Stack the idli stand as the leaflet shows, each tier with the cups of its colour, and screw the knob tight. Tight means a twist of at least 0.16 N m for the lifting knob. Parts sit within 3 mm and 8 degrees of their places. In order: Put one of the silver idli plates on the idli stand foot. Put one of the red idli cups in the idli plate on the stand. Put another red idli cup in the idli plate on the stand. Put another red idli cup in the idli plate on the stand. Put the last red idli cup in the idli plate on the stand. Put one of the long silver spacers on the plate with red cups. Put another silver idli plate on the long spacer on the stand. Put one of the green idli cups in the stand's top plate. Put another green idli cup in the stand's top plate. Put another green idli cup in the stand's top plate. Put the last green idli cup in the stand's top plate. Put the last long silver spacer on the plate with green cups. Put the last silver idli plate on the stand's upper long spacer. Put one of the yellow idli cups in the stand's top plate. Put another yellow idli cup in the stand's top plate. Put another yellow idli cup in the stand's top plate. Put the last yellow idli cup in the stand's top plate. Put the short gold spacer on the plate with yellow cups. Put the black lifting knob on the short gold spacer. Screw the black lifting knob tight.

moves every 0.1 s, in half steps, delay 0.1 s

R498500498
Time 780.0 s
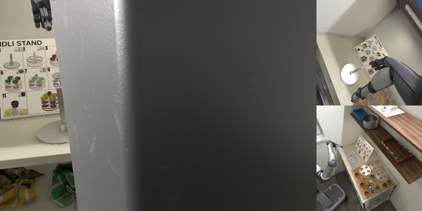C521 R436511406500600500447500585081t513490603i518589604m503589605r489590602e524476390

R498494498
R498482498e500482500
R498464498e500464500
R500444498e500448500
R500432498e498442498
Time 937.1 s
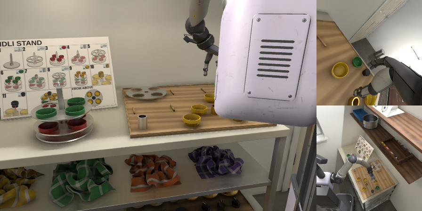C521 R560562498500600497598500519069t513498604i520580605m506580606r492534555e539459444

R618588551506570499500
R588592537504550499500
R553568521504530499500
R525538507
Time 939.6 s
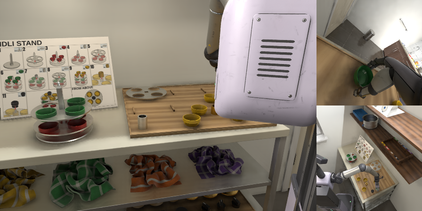C521 R580588507500600500597500477069t513498604i520580605m506580606r492534555e552486464

Rt500504500i500496500m500496500
R498500498t500505500
Rt500505500i500496500m500495500
Rt500505500i500496500m500495500
Rt500509500i500496500
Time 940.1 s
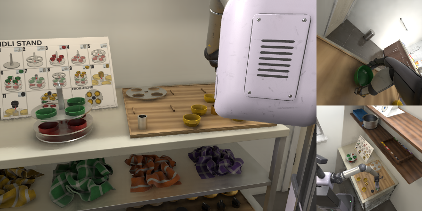C521 R580588507500600500597500477061t513503604i520576605m506576606r492534555e552486464

Rt499502500i500498500
R500496498t500508500i500497500m500496499r500500499
R500490498t501516499i499492500m499491498r500500497
R500472498t501519498i499491500m499490498
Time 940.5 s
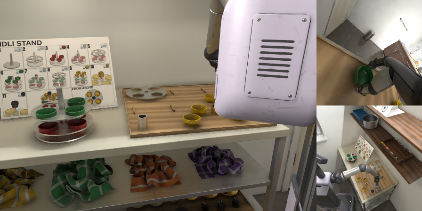C521 R580588507500600500597500477054t513506605i520573605m506573605r492534555e552486464

R498454498t501515499i499494500m500493499r500500498e488470487
R498438498t500512499r500500498
R498434498t500508500i500496500m500495500r500500498
R500450498t500506500i500497500m500496500r500500498
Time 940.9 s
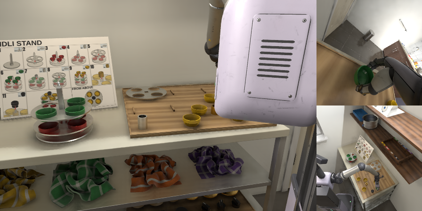C521 R580582507500600500597500477053t513507605i520572606m505573605r492534552e551482462

R500470498t500505500i500498500m500497500r500500498
R500488498t500504500i500499500r500501499
Rt500505500
Rt500506500i500498500m500496500
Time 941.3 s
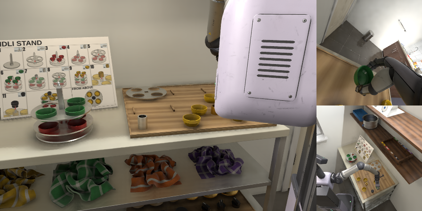C521 R580577507500600500597500477054t513506605i520573605m505573605r492535550e550478460

Rt500507500i500497500
R487480493500494500500t500508500
R464450486500486500500r500500499
R428424475500474500500t500507500
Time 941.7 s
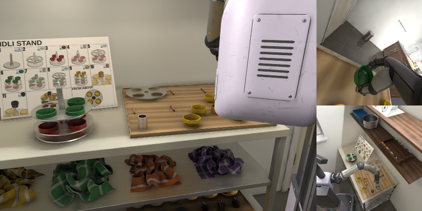C521 R579576507500600500598500479054t513506605i520573605m505573606r492535550e550477460

R391412463500464500500
R365414453500454500500t499506500e438418426
R351424448500448500500
R346434445500446500500r500500501
